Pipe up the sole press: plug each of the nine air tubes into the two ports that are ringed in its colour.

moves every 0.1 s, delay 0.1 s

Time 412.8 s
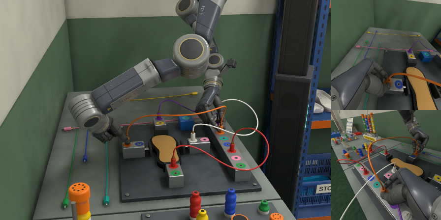C522 R543631531541577450422500437000t515536624i516558626m506545562r490543556l478542551e523555638 L470631509558577527548494413001t513466624i516444625m507455563r489457556l478458551e517563490

hold
hold
hold
hold
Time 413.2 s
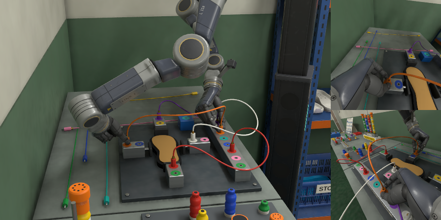C522 R543632531540577450422500437000t515536624i516558626m506545562r490543556l478542551e523555638 L470631509558577527548494413001t513466624i516444625m507455563r489457556l478458551e517563490

R501503500 L502502501t502475490i505525488
R501502500500500500500t503524490i504476489m500500502r500500501l500500501 L502501501t501489497i502511496
R501501500t502509496i501491496m500498504r500498506 L502500501t500501500i500499500
R500498501t501495499i499504499m500500507r500498505l501498505e497496500 L501498501t500502500i500498500
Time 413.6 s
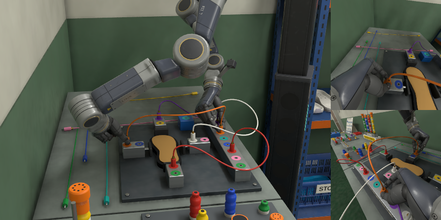C522 R543631531541577450422501437001t514536624i516558626m506545563r490543556l478542551e523555638 L470631509558577527548494413002t513466624i516444625m507455563r489457556l478458551e517563490

R495488508t501493500i499507500m500499509r500498508l501498507e490486506 L493487497t500503500i499497500
R490475515t501492500i499507500e485476513 L486474492t500503500i499497500
R491463514t500495501m500500505r500500504l500499504e480465511 L487463494t501504500i499494500m500501504r500501504l501502502
R496456508i500501500r500500502e478459503 L493455497t502502500l500501503
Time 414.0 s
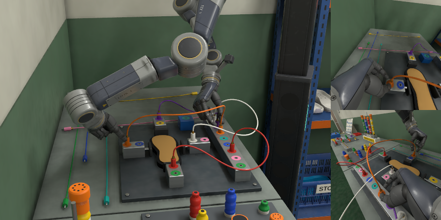C522 R540626534540577450422501437009t515530624i515564625m507543572r490540564l479540558e520550641 L466626506558577527548494413006t513469624i516441625m507455563r489457556l478458551e515561488

R500451503e478454497 L499450498t502501500m500501508r500502507l501502505e508491486
R502452501500499500500t500501500e482454495 L502452499i500498500l500501503e508492487
R502470500e490471496 L502470500r500500504
R502490500 L502489501m499500502r500500502l500500502
